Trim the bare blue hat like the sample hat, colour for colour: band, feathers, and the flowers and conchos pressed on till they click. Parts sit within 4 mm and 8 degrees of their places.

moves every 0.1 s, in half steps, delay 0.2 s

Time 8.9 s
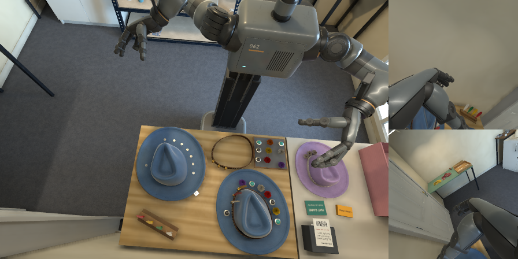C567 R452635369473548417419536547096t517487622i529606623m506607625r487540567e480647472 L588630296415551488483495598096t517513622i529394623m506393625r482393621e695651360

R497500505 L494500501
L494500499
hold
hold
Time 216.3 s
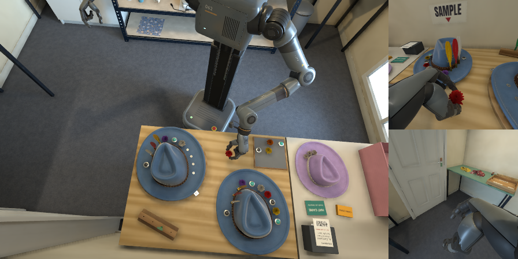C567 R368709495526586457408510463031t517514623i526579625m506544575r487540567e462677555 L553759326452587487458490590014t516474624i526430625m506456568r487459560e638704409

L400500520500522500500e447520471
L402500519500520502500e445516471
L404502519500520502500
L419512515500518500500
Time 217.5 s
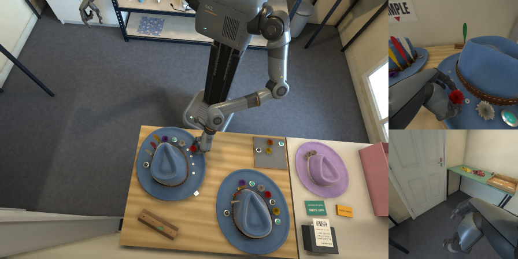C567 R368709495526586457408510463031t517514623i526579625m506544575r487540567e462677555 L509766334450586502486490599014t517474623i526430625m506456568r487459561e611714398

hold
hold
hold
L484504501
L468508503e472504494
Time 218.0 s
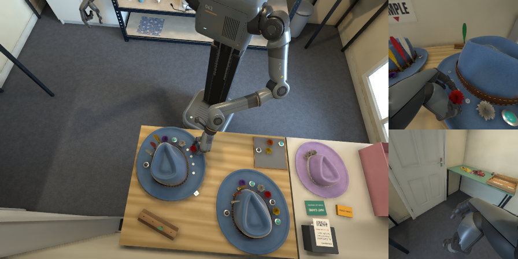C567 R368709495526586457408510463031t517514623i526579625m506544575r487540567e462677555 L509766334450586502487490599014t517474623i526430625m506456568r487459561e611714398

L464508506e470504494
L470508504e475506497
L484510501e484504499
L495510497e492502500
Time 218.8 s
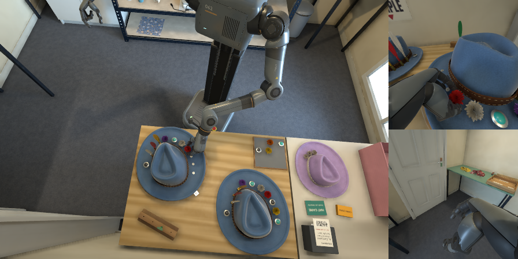C567 R368709495526586457408510463031t517514623i526579625m506544575r487540567e462677555 L501770334450587502487490599015t517474623i526430625m506456568r487459561e604716397

Lt500499500i500501500
Lt500501500i500499500
Li500498500
Lt500502500i500498500
Lt500502500i500497500
Li500499500
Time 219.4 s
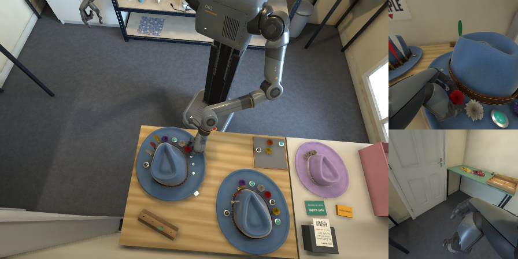C567 R368709495526586457408510463031t517514623i526579625m506544575r487540567e462677555 L501771334450587502487490599017t517476624i526430625m506456568r487459561e604716397

hold
Lt500501500
Lt500503500m500500503r500501503
Lm500500505r500501504
Lm500500505r500501504
L500500500
L500498500m500500502r500500502
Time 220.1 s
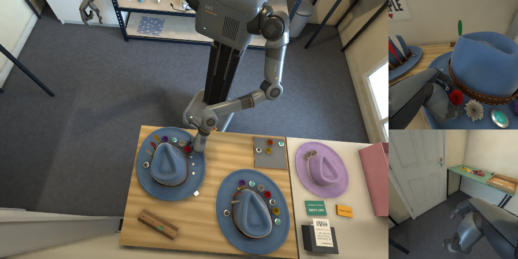C567 R368709495526586457408510463031t517514623i526579625m506544575r487540567e462677555 L501771334450587502487490599021t517479624i526428625m506456571r487459564e604716397

L500482500i500499500
L500468498
L500472498
L502482498500498500500t500497500i500502500
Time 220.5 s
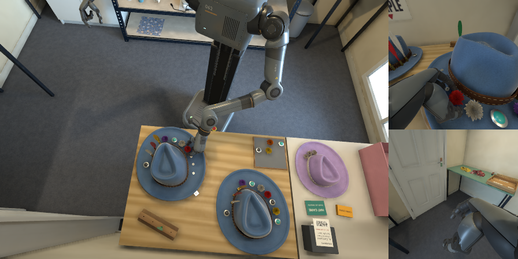C567 R368709495526586457408510463031t517514623i526579625m506544575r487540567e462677555 L501769334450586502487490599022t517480624i526428625m506456574r487460567e604716397

L502494500504492499500t500491500i499508500
L500502500506488501500t500488500i499511500
L500504500504492501500t500488500i499511500
L500502500t501495499i500505499
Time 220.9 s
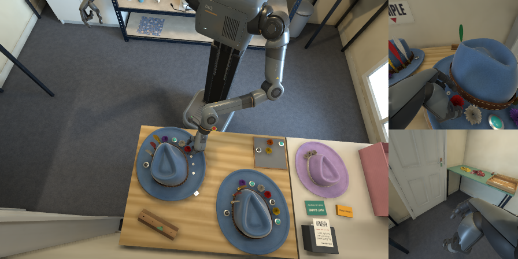C567 R368709495526586457408510463031t517514623i526579625m506544575r487540567e462677555 L501765334450587502484489598018t517477624i526430625m506456575r487460567e604715397

Lt502480493i498520492m500500498r500500498
L500502500t500498500i500503500m500500501r500501500
L500506500t501486495i499513495m500500499r500500499
L500508500t499507502i500492503m500500501r500500501
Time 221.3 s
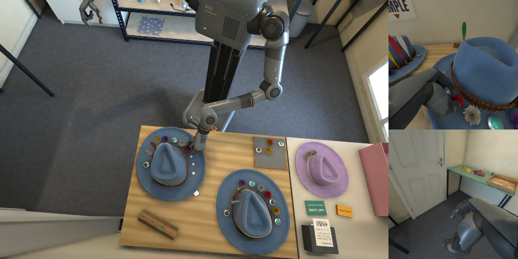C567 R368709495526586457408510463031t517514623i526579625m506544575r487540567e462677555 L501766334449586502481487597000t517464622i524443623m506456574r487460566e603716397

L502514500t500499500i500501500
L504524499t502485494i499513494m500500498r500500498
L504532501i499515493m500500497r500500497e498500500
L504536501t502486495i499509496
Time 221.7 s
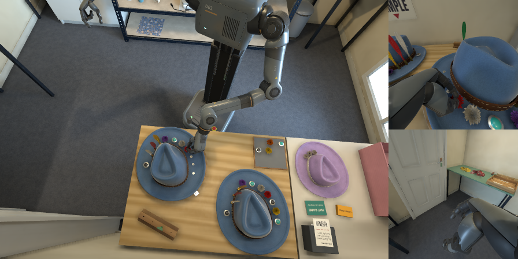C567 R368709495526586457408510463031t517514623i526579625m506544575r487540567e462677555 L501766334449586501481487597000t517462622i524447622m506456574r487460566e603716397

L504538501t502491497i500504498m500500497r500500497
Lt501497499i500499500m500500497r500500497
Lt501498500i500498501m500500497
Lr500499499
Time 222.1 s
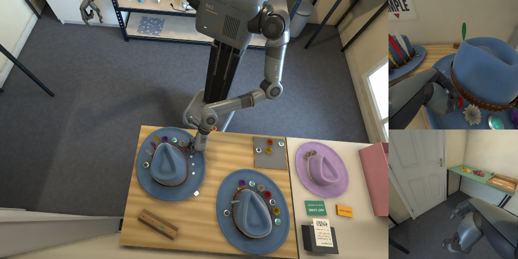C567 R368709496526586457408510463031t517514623i526579625m506544575r487540567e462677555 L501767333448585500481488598000t517462622i524448622m506456571r487460563e603716397

L504534499
L502518500t501500500i500496502m500500502r500499501
L504496501t501505500i501491502m500500504r500500504
L516472501499502496500t500508501i501488503m500500506r500501505
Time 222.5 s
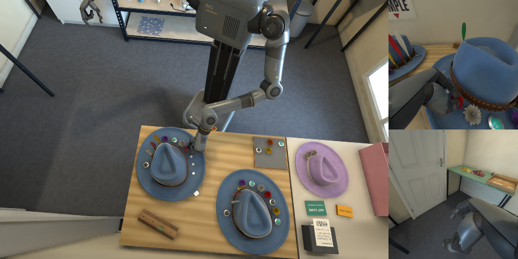C567 R368709496526586457408510463031t517514623i526579625m506544575r487540567e462677555 L501767333448586501481488597000t517463623i524448622m506456569r487459561e603716397

L534452497496506499500
L560458493494502499500r500500502e559482499
L582476490496494499500t500502500r500500501e568482510
L593492486500486500500e568484520
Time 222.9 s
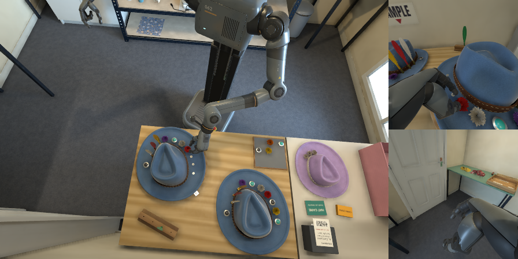C567 R368709495527586457408510463031t517514623i526579625m506544575r487540567e462677555 L509760333450587500483490598008t517470624i525436625m506456574r487460566e611713397

L598500481500482500500e565484527
L600504480500480500500e562484530
L599504485500480500500e558482530
L600504491500480500500e556480533
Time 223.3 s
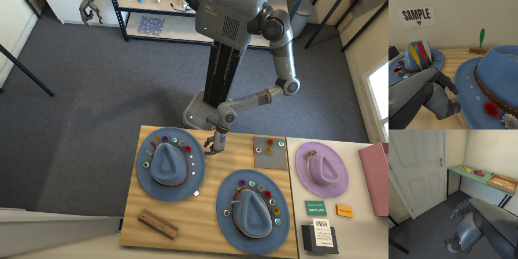C567 R368709495527586457408510463031t517514623i526579625m506544575r487540567e462677555 L530759329450586493471490595009t517471623i525436625m506456575r487460566e626710402

L599504495500480500500
L596504500500480500500
L593506502500478500500t500503500i500497500
L588508508500478500500t500508500i501492500e541480540
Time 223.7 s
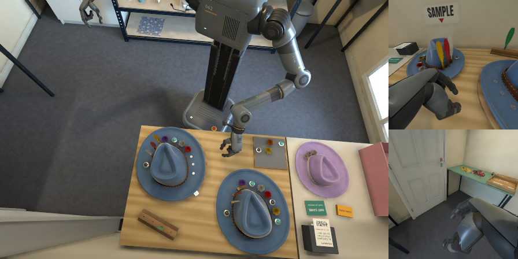C567 R368709495527586457408510463031t517514623i526579625m506544575r487540567e462677555 L552759328451586486457490590009t517471623i525436625m506456575r487460566e638705411

L585508512500478498500t500509500i501491500
L580508518500480498500
L580508521500478500500
L579508524500478500500e529480547
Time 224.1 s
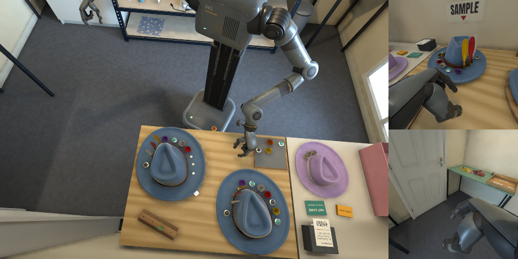C567 R368709495527586457408510463031t517514623i526579625m506544575r487540567e462677555 L569761330454586479444490582020t517479623i526428625m506456575r487460566e644702418

L579510526500478500500e526480545
L578510528500478500500e523482548
L578510528500478500500e519484549
L577510526500478498500e516482546
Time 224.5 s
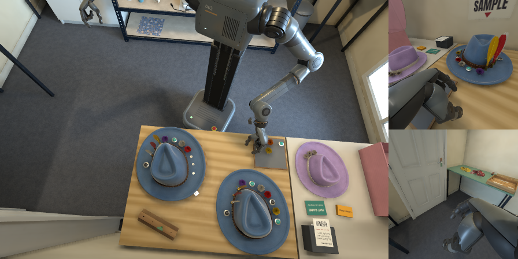C567 R368709495526586457408510463031t517514623i526579625m506544575r487540567e462677555 L589763336458586471430490570023t517480623i526427625m506456575r487460566e652697431

L573510525500478498500
L556506521500482500500
L538506514502488500500
L520504506
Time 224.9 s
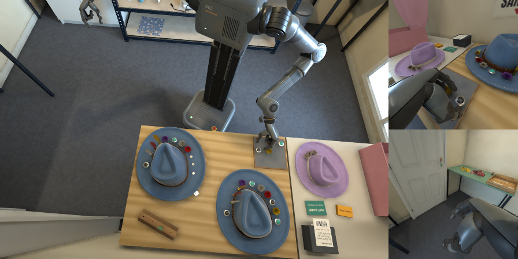C567 R368709495526586457408510463031t517514623i526579625m506544575r487540567e462677555 L604765341464586465420490559023t517480623i526427625m506456575r487460566e654694441

hold
hold
hold
L489506488
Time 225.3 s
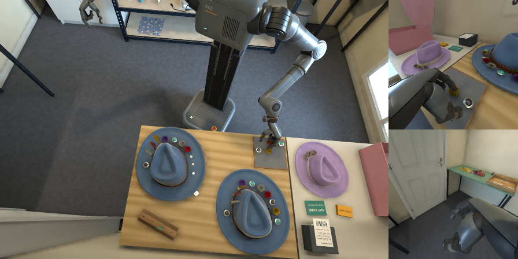C567 R368709495526586457408510463031t517514623i526579625m506544575r487540567e462677555 L607765342465587465418490557023t517480623i526427625m506456575r487460566e655693442

L479514478
L476520476
L482522481e485520479
L487520488e488514484
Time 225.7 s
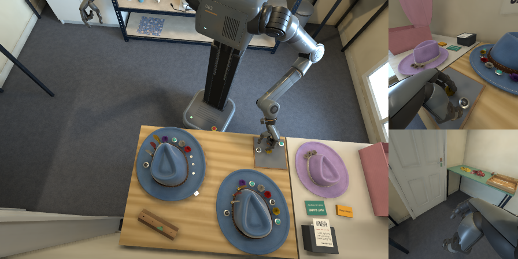C567 R368709495526586457408510463031t517514623i526579625m506544575r487540567e462677555 L603768339465587465418490557023t517480623i526427625m506456575r487460566e652697439

L492520493498500500500e490512490
L495520495
L495518495
L498512498
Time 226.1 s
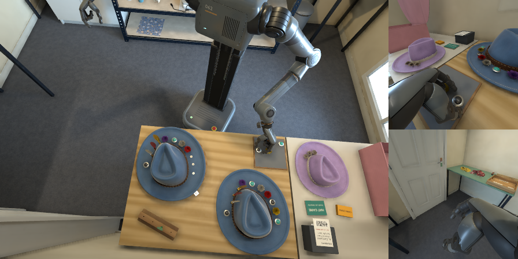C567 R368709495526586457408510463031t517514623i526579625m506544575r487540567e462677555 L602772337465586464418490557023t517480623i526427625m506456575r487460566e650700436

hold
hold
Lt500497500i500503500
Lt500494500i499505500
hold
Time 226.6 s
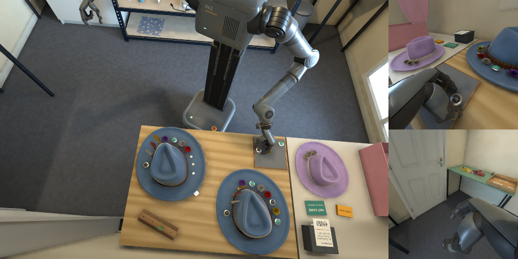C567 R368709495526586457408510463031t517514623i526579625m506544575r487540567e462677555 L601774336465586464418491557023t517480623i526427625m506456575r487460566e649701436

Lt500496500i499506500
Lt500497500i499506500
Lt500497500i499506500
Lt500498500i500504499
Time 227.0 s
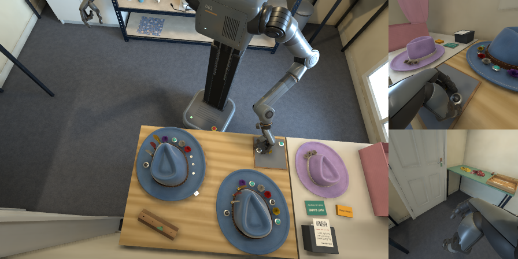C567 R368709495526586457408510463031t517514623i526579625m506544575r487540567e462677555 L601774336465586464418491557015t517475624i525432625m506456575r487460566e649701436

Lt501496499i500505498m500500497r500500497
Lt501493499i500507498
Lt500494499m500500497r500500497
Lm500500497r500500497
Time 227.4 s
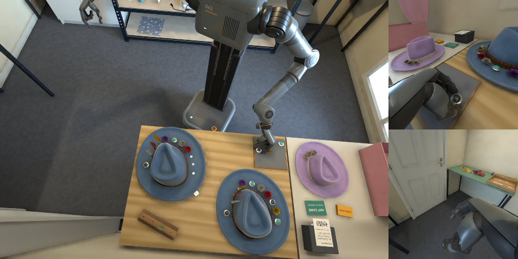C567 R368709495526586457408510463031t517514623i526579625m506544575r487540567e462677555 L601774336465586464418490557014t517475624i525433625m506456573r487460565e649701436

hold
hold
L500478498m500500498r500499499
L498454498500502500500
L483446496500506500500i500505499
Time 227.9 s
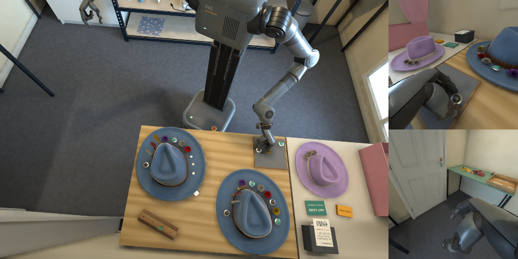C567 R368709495526586457408510463031t517514623i526579625m506544575r487540567e462677555 L601773336465586464418490557014t516475624i525433625m506456569r487460561e650701436

L463450492500514500500t502495499e509484477
L433466484500524500500m500500501e501492459
L409482479500532500500e489504447
L399490477500536500500e479512443
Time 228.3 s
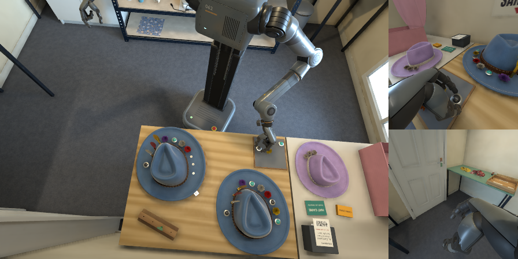C567 R368709495526586457408510463031t517514623i526579625m506544575r487540567e462677555 L595762335462586467423490563014t516475624i525433625m506456568r487459561e651698432

L395494478500538500500e475514442
L395492480500538500500e471512441
L399492479500538500500e468510439
L401494478500538500500e465508440
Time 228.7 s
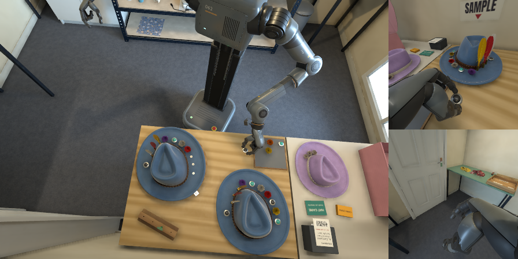C567 R368709495526586457408510463031t517514623i526579625m506544575r487540567e462677555 L572761330455587478443491582014t517475624i525433625m506456569r487459561e646700419

L404496480500538500500t501494499e463506443
L406496480500538502500i499506499m500500499e461504443
L408496481500538502500e459502443
L410496483500538502500e455498444
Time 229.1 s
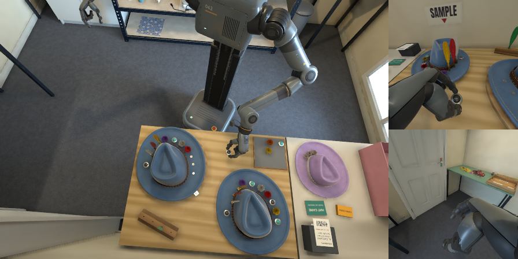C567 R368709495526586457408510463031t517514623i526579625m506544575r487540567e462677555 L553759327451587490465491593014t517475624i525433625m506456569r487459561e640702409

L413498484500538500500e453494443
L413500484500538500500
L417502483500536500500
L425510486500532500500
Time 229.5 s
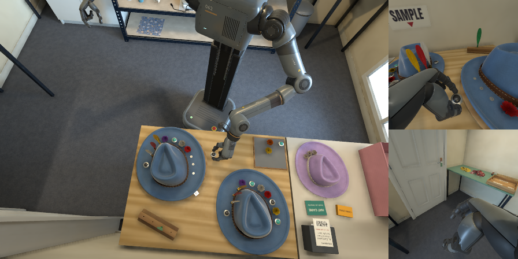C567 R368709495526586457408510463031t517514623i526579625m506544575r487540567e462677555 L533759323450587505494491599014t516475624i525433626m506456568r487459561e630702396

L439524493500524502500
L459532499500514502500
L478532503
L493520504
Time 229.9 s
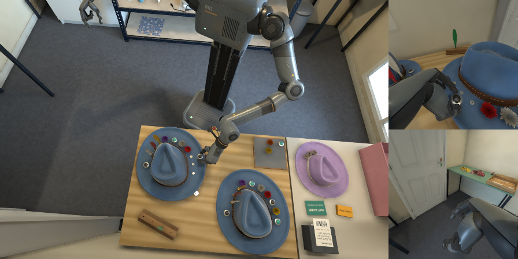C567 R368709495526586457408510463031t517514623i526579625m506544575r487540567e462677555 L515762320453586517519491598014t516475624i525433626m506456568r487459561e616702386

hold
hold
hold
L485504505
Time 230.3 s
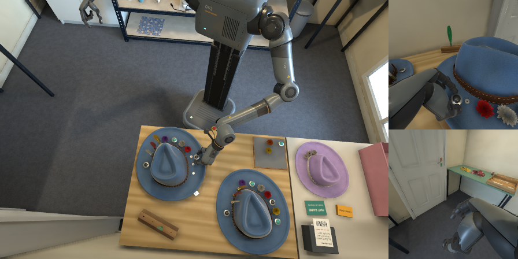C567 R368709495526586457408510463031t517514623i526579625m506544575r487540567e462677555 L513766321453586518520491598014t516475624i525433626m506456568r487459561e615703386

L472510510
L468512513
L473510510
L485510505
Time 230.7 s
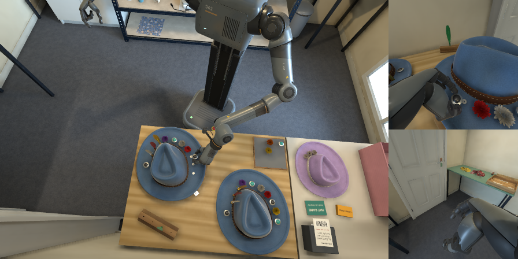C567 R368709495526586457408510463031t517514623i526579625m506544575r487540567e462677555 L509767322453586518520491598014t516475624i525433626m506456568r487459561e611705387

L494512501
L500512498
L500510498
hold
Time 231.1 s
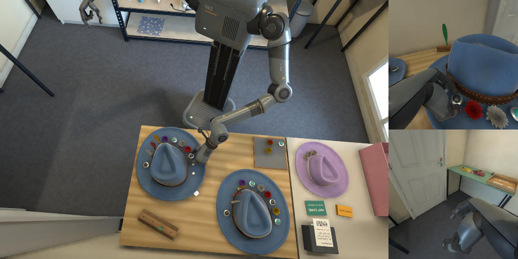C567 R368709495526586457408510463031t517514623i526579625m506544575r487540567e462677555 L506770323453586518520491598014t516475624i525433626m506456568r487459561e609707387

L500504498t501496499i500503499m500500501
Lt500499500i500501500m500500501
Lt500501500i500499500m500500499
Li500498500m500500499
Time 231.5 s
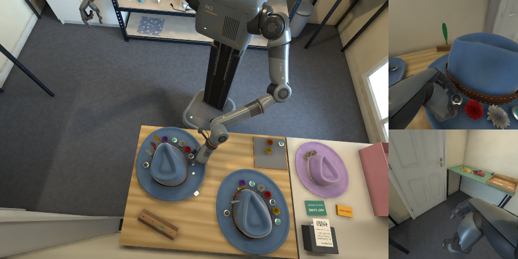C567 R368709495526586457408510463031t517514623i526579625m506544575r487540567e462677555 L506770323453586518520491598015t517476624i525434625m506456569r487459561e608707387

Lt500501500i500498500
Lt500502500i500497500
Li500497500
Li500497500
Li500497500
Lt500501500
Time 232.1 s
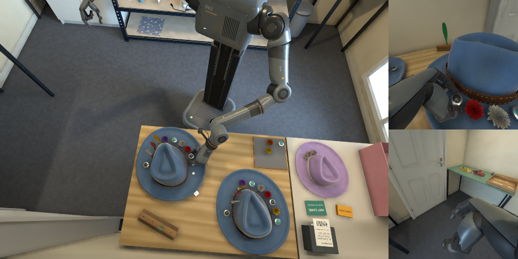C567 R368709495526586457408510463031t517514623i526579625m506544575r487540567e462677555 L506771323453586518520491598019t516479624i526431625m506456568r487459561e608707387

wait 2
Li500499501
L500500500t500499500i500499500m500500507r500501506
L500490500t501494499i500505499m500500506r500501505
L500480500t500497500i500501500m500500506r500501505
L500480500t500499500e508486490
L500488500t500499500i500501500r500500501e505490493
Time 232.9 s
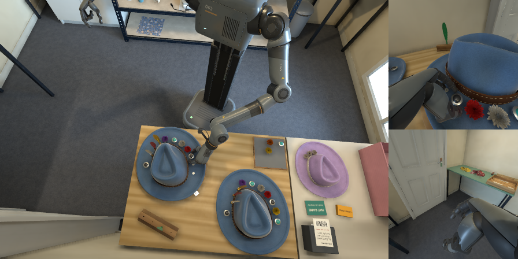C567 R368709495526586457408510463031t517514623i526579625m506544575r487540567e462677555 L506770323453586518519491598018t517478624i526430625m506456573r487460565e608707387

L500494500504494499500t500493500i499506500
L500500500507488496500t500489500
L500502500t500496500i500505500
L500502500502496500500t500496500i499506500
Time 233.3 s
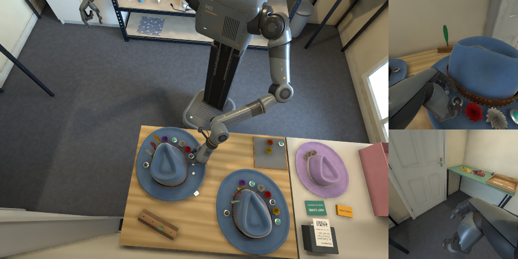C567 R368709495526586457408510463031t517514623i526579625m506544575r487540567e462677555 L506767323453586518516489598011t517473624i525435625m506456575r487460567e609706386

L500502500t500496499i499506498
L500502500t502481494i499519493m500500498r500500498
L500504500t500499500i500502500m500499500r500499500
L500510502t501497499i500504499m500500499r500500499
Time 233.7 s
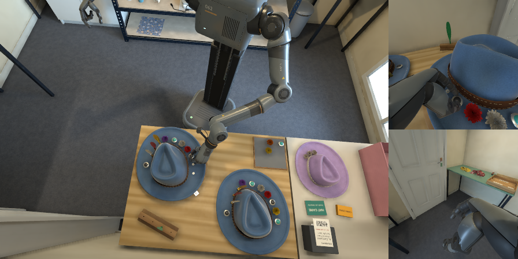C567 R368709495526586457408510463031t517514623i526579625m506544575r487540567e462677555 L506768323453586518513487598002t517467623i525441625m506456575r487460567e608706387

L502520502m500500498r500500498
L502528500t499503501i500496501m500500501r500500501
L502534500t499503502r500500501
L502540502t498503502i500494502
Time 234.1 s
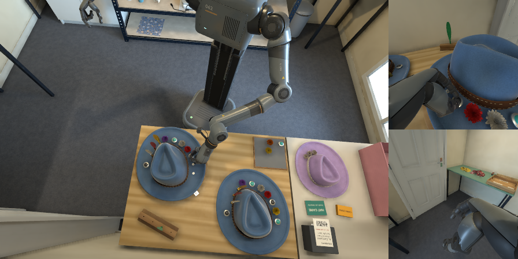C567 R368709495526586457408510463031t517514623i526579625m506544575r487540567e462677555 L506768323453586517513487598000t518463622i524446623m506456574r487460566e608706387

L500540502i501495502
Lt495504502i500495502
Lt495505502i501494502
L500542502501500496500t494506501
